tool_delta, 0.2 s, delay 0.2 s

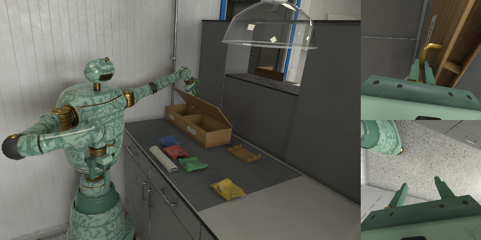R -303 604 895, 0 100 1, 87 1 -50, 68. L 147 464 1825, 50 82 28, -72 57 -40, 10. Base. Camera 1644, 2 34 94, 100 -5 0

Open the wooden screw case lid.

R501500500500500500500 L499469508499499499499 B500500500
